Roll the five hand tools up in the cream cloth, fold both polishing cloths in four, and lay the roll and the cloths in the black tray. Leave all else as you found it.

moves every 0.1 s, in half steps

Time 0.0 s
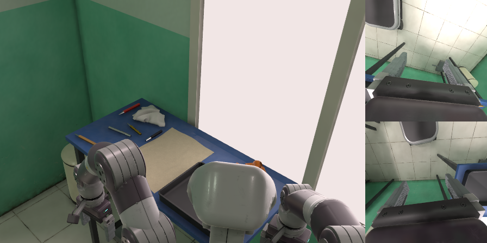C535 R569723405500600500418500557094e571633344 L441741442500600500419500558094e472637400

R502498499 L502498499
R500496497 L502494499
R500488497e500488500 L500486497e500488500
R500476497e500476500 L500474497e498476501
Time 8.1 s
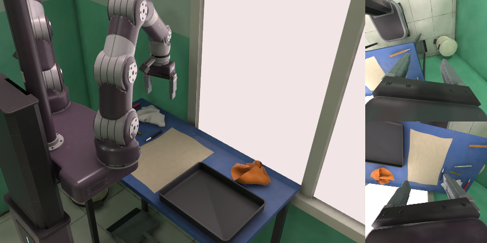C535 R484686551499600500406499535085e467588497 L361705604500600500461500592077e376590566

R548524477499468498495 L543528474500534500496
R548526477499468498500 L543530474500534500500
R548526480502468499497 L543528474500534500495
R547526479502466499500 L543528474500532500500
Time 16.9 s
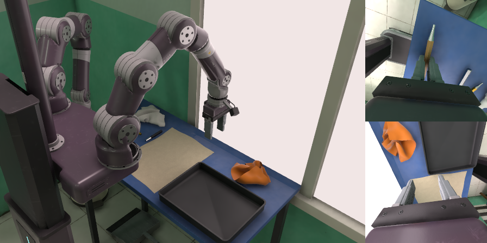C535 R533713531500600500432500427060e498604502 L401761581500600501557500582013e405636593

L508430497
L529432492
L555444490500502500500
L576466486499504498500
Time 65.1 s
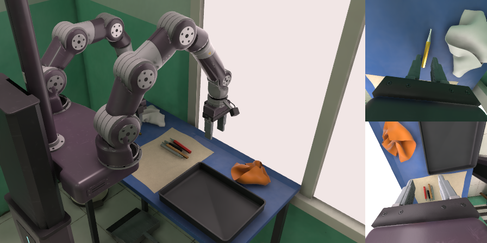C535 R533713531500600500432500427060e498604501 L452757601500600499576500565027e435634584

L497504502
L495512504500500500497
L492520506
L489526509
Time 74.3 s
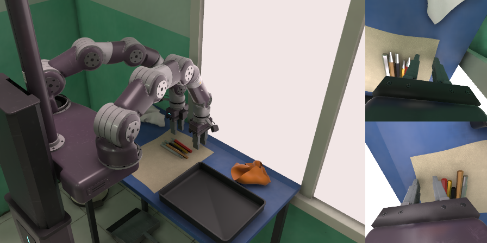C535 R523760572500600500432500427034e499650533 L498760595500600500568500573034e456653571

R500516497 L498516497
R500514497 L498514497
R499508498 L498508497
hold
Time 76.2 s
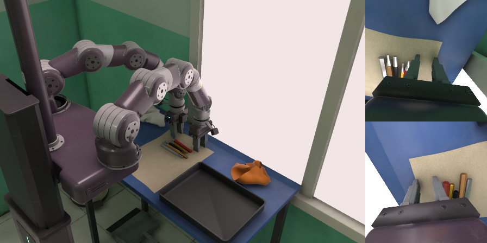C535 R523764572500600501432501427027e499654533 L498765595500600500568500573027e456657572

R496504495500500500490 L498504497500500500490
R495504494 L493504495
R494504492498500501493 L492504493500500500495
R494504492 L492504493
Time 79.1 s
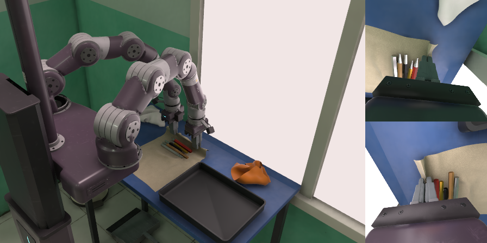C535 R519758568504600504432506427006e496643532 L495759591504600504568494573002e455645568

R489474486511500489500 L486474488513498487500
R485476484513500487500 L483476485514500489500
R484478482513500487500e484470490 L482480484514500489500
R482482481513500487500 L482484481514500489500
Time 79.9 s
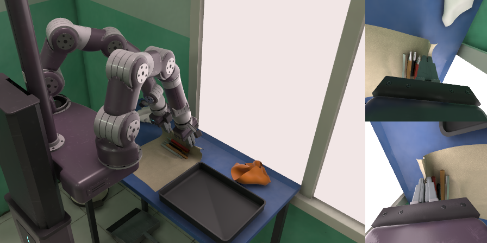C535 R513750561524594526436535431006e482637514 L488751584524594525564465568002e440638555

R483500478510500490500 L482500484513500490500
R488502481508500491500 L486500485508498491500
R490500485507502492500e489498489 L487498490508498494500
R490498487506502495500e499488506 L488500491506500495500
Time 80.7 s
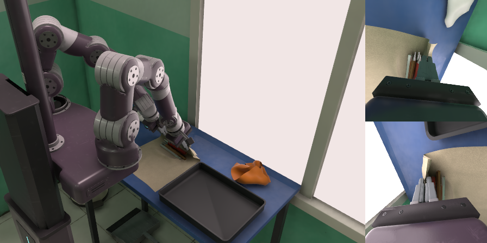C535 R509750557531589534439546435006e476639507 L485751580532588534560453565002e430642547

hold
hold
hold
hold
R498500497502500499500 L496500498502500499500
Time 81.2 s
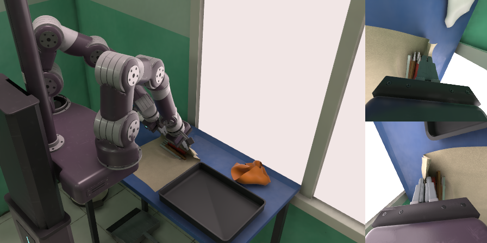C535 R509750557531589534439546435006e476639507 L485751580532588534560453565002e430642548

R495500494503500495500e497500500 L492500496505500496500e500502500
R493502485505500491500 L484502492509498495500e509492495
R488502484510500490500e495504494 L482502486511500491500e515490493
R485504484513500490500e498498517 L484504482513500490500
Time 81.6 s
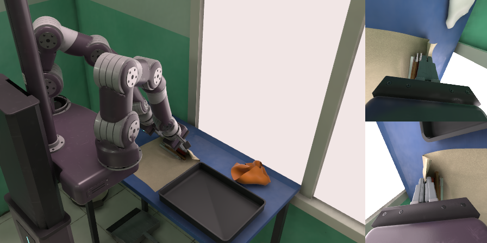C535 R507751555537585539443553438006e474639506 L482752578537584539558446561002e431641546

R483504485514500489490 L485504484513500487500e506506485
R483508485513500487500 L485508487513500487500e507510487
R484512482511500489500 L485510484511500489500e507514487
R484512482511500491500 L485512484511500491500e510518487
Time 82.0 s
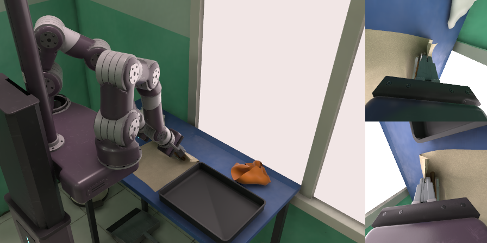C535 R504753552543577546447563443002e473641508 L479754575543577546553437556002e432643543

R488512484509500493500e496520518 L486512485509500493500e511520489
R489514486508500491500e496524521 L487514487508500491500e510522487
R489514489508500491500 L489514489508500491500
R490512490506500495500 L488512491506500495500
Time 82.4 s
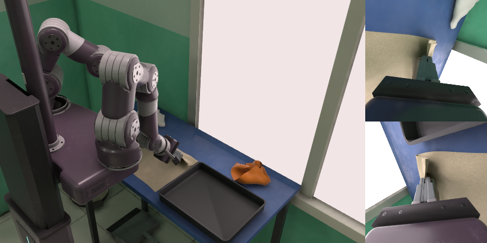C535 R502756549547572551451570447002e471646511 L477757572548572551549431552002e434647540

R494506492505500496500e501512512 L492506493505500496500
Re501506512 Le509504498
hold
hold
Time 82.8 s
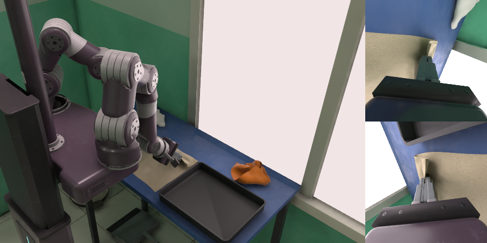C535 R501757549548571552452571448002e471647512 L476758571549571551548429551002e435649540

hold
R496500495 L496498498
R495502494 L493502495
R491506489e496504511 L491504492500498500500e509504495
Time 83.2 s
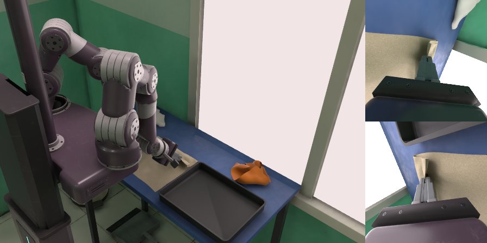C535 R501757548548571552452571448002e471648512 L476758571549571551548429552002e435649539

R487508487e495508517 L489508489e512504493
R487510487e493510513 L487510487e511508491
R489512486e495512509 L487512487e509510493
R491508489e496510511 L491508492e509508495
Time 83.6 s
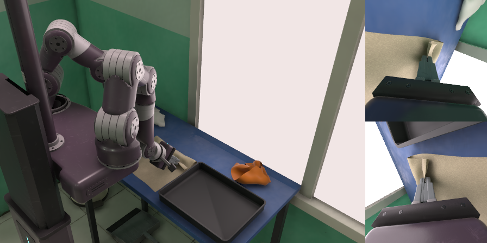C535 R498760545548571552452571448002e470650515 L474761568548571552548429552002e438651538

R492504493e497506510 L492506493e508506497
R496502498e497502505 Le506502498
Re498500501
hold
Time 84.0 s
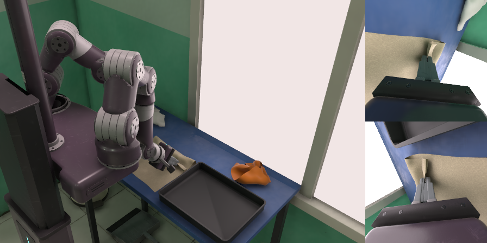C535 R498760545548571552452571448002e470651516 L473761568548571552548429552002e439651537

hold
hold
hold
R502496499498502501510 L501494502500500500510
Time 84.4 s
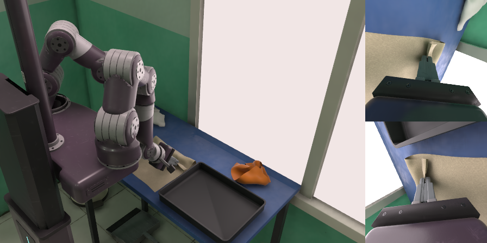C535 R498760545548571552452571448005e470651516 L473761568548571552548429552002e439651537

R504490502498502501532 L502490503500500500532
R504482505498500501500 L504484505498500501500
R504480502495500504504 L500482503497500505505
R499474498491500507500 L500474497492500509500
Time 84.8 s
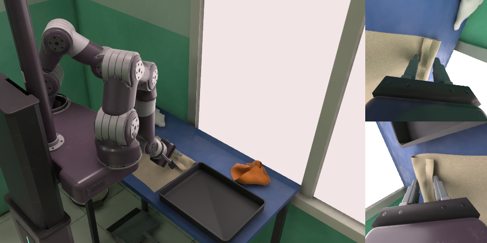C535 R499757546547573549450568446038e471647516 L474757569546573550550432553038e438648538

R492472493487500513503 L493472491485500514503
R489472489484500515500 L487472487484500515500
R487470487482500516504 L487472487484500515504
R487470487481502518500 L489472489481500518500
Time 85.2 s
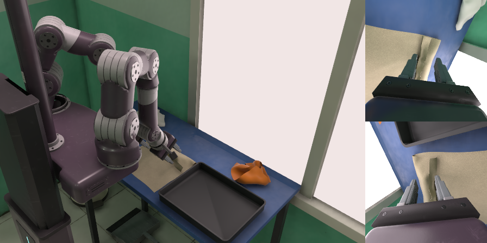C535 R497751544539582541444557440045e472635514 L472752567539582542556443560045e437637540

R489472489479502519504 L489472489479500519504
R490474490479500519500 L490472487479500519500
R491474489481500518500 L491472489481500518500
R492478493485500514500 L494478492485500514500
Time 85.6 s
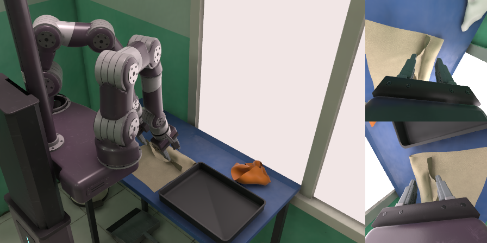C535 R495745541526593527436538433049e474625512 L470746564526592528563462567049e436626544

R493486495492500509500 L495488494491500507500
L496494495495500504500
R499498498498500501500
hold
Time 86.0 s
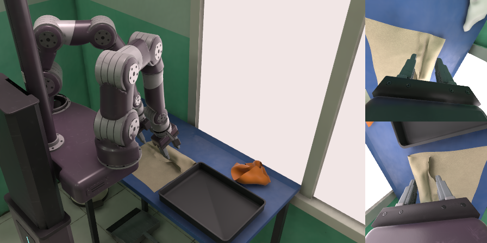C535 R494744541523594525436534432049e475622512 L470745564524594525564465568049e437624545

hold
hold
hold
R491500492497500502500 L492502493497500502500
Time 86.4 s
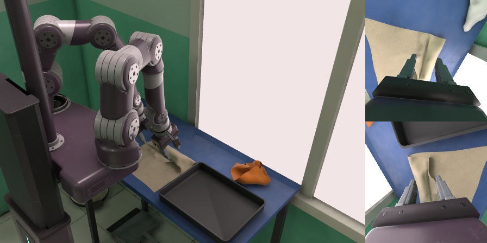C535 R494744541523594524435533431049e475622512 L469745564523594525564466568049e437624545

R482504484494500505495 L483506485495500507495
R472510471489500509500e492504493 L472510471490498510500
R461516460485500514495 L464514460485498514495
R453516453484500518500 L456518453481500518500
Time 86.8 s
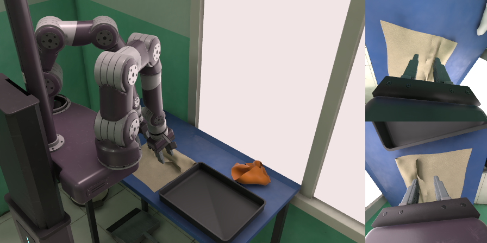C535 R487747534515598516433522429039e474623511 L463748557515598517566478571039e439624544

R452518451481500518496 L455520452481500518496
R452524451482500516500 L456524453481500515500
R456528456484500515497 L458528456483500514497
R461532460487500513500 L462532461485500514500
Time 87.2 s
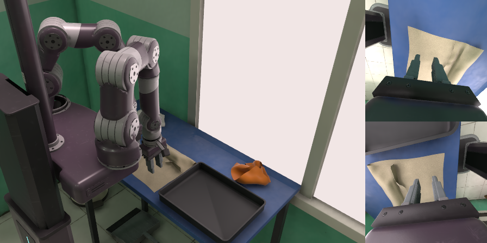C535 R479752525505600504432507427032e473626513 L455753548504600505568493573032e441627543

R469536466490498510500 L470534468490500510500
R481532479 L484530482494500505500
R493522491 L492522493
R498510497 L496510498
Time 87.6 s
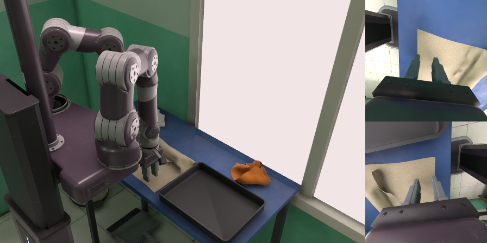C535 R474759520500600500432500427032e472633513 L450760544499600500568501573032e443633543

hold
R497498500
hold
L500500500
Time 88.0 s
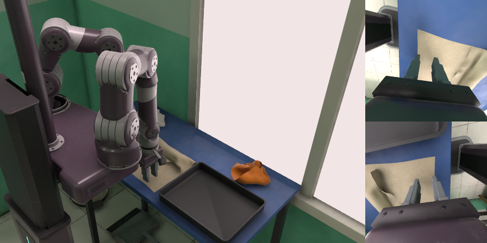C535 R474759520500600500432500427032e471633512 L451760544499600500568500573032e442633543

R500502500 L500502500
R500506500500502500503 L499506498
R499512498 L499512498
R499516498 L502516499500502497503
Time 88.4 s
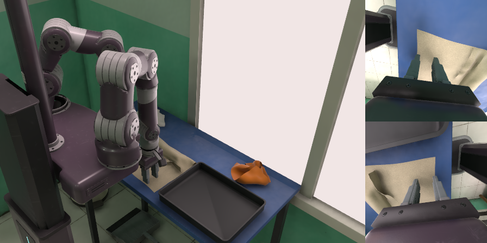C535 R474762520500600500431500427035e472635512 L451762544499600500568500573032e443635543

R498514501 L502514499
R497508500 L499508498
L499504498
hold
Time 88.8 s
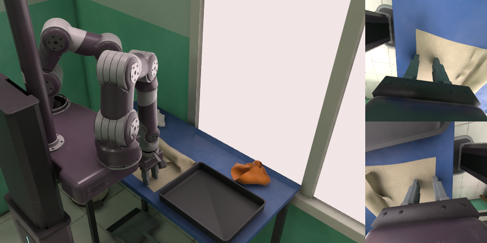C535 R474763520500600500431500427035e471637512 L451764544500600500569500573035e442637542

hold
hold
hold
hold
hold
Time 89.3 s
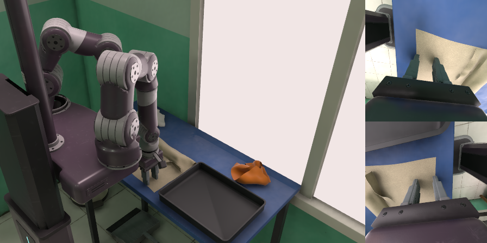C535 R474763520500600500431500427035e471637512 L451764544500600500569500573035e441638542

R500500500
R500502500 L500502500
R499502498
R499502498 L497502500
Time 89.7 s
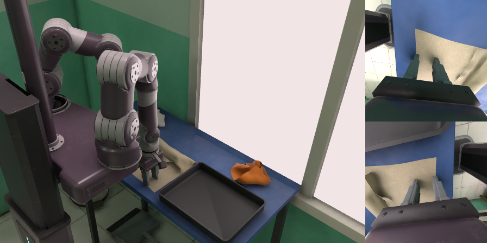C535 R474764520500600500431500427035e472637512 L451764544500600500569500573035e442638543

R499504498 L497504500500500500497
R499504498 L499504498500500500496
R499504498500500500497 L499504498500500500508
L500502500500500500503
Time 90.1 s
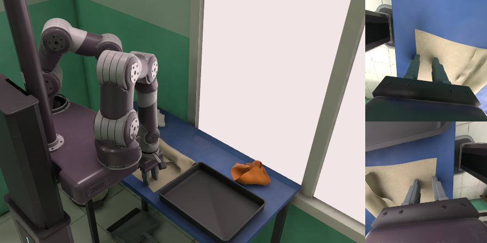C535 R474764520500600500431500427032e472638512 L451764544500600500569500573034e442638543

hold
R500502500
R500502500500500500496 L500504500502500499492
R501502502
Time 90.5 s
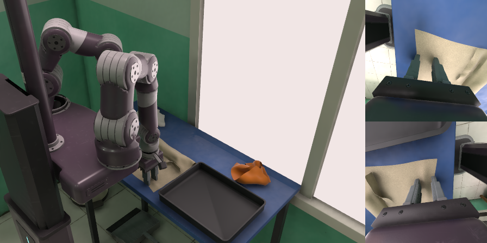C535 R474764521500600500432500427028e472638512 L451764544500600500569500573026e442638543

R501502502500500500494 L501502502500500500490
R502502503 L504502505
R502502503500500500496 L504502505500500500496
R502504503 L504504505
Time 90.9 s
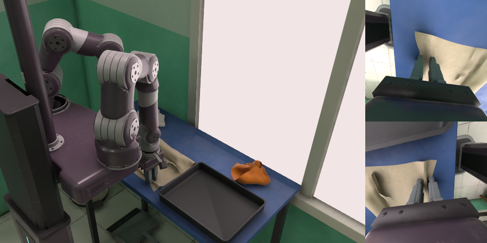C535 R475764521500600500432500427019e472638513 L451764544500600500569500573018e443638543

R502504503500500500494 L502504503502500499494
R504502505 L504502505
R502502503500500500497 L504502505500500500497
R502502503 L502504503
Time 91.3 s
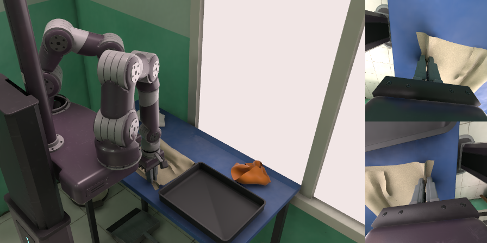C535 R475764522500600500432500427009e473638513 L452764545500600500568500573009e443638544

R502504503500500500497 L502502503500500500497
R502504503 L502502503
R502502503 L502504503
R504502505 L504504505
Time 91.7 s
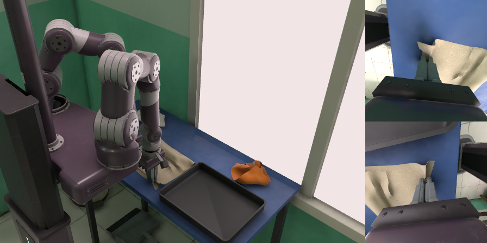C535 R476764522500600500432500427007e473638514 L452764546500600500568500573006e444638544

hold
L501502502502500499490
R501502502 L501502502
L500504500500500500500
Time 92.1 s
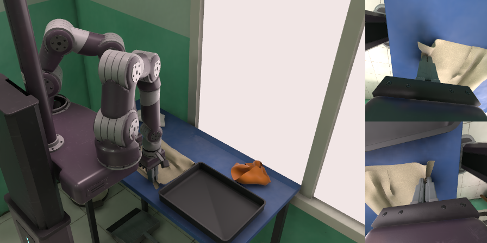C535 R476764523500600500432500427007e473638514 L453764546501600500568499573002e444638544

hold
hold
hold
hold
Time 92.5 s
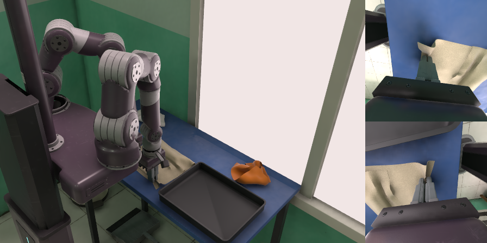C535 R476764523500600500432500427007e474638514 L453764546500600500568500573002e444638544

hold
hold
hold
hold
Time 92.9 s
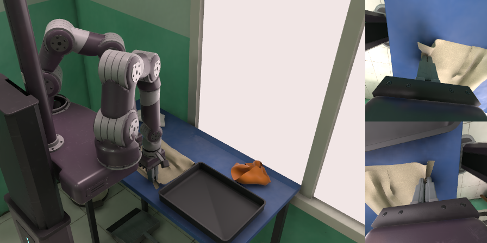C535 R476764523500600500432500427007e474638514 L453764546500600500568500573002e444638544

hold
hold
hold
hold
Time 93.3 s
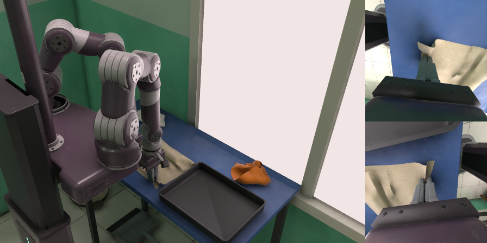C535 R476764523500600500432500427007e474638514 L453764546500600500568500573002e444638544

hold
hold
L501504502
hold
